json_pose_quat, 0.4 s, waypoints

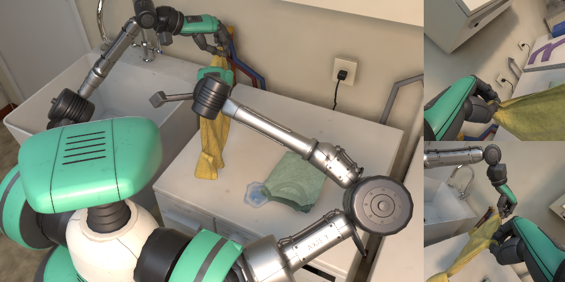R 414 5 1206, 30 17 -94, 81 47 35, 0, tips 16 48 121, 19 61 126, 4 55 124, -12 53 122, -28 55 109. L 592 79 1204, 24 -24 -94, -66 67 -34, 0, tips 15 -49 120, 22 -56 125, 3 -57 125, -12 -52 121, -27 -54 109. Base. Camera -197 -417 1831, 57 40 -71, 50 -86 -9
{"right": {"position": [0.414, 0.005, 1.206], "rotation": [0.087, 0.492, 0.853, 0.153], "gripper": 0.000, "thumb": [0.016, 0.048, 0.121], "index": [0.019, 0.061, 0.126], "middle": [0.004, 0.055, 0.124], "ring": [-0.012, 0.053, 0.122], "little": [-0.028, 0.055, 0.109]}, "left": {"position": [0.592, 0.079, 1.204], "rotation": [0.067, -0.373, 0.911, -0.162], "gripper": 0.000, "thumb": [0.015, -0.049, 0.120], "index": [0.022, -0.056, 0.125], "middle": [0.003, -0.057, 0.125], "ring": [-0.012, -0.052, 0.121], "little": [-0.027, -0.054, 0.109]}, "base": [0.000, 0.000, 0.000]}

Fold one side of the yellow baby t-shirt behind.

{"right": {"position": [0.414, 0.005, 1.207], "thumb": [0.019, 0.069, 0.109], "index": [0.020, 0.040, 0.117], "middle": [0.005, 0.049, 0.121], "little": [-0.027, 0.054, 0.109]}, "left": {"thumb": [0.019, -0.069, 0.109], "index": [0.020, -0.041, 0.118], "middle": [0.004, -0.049, 0.121]}}
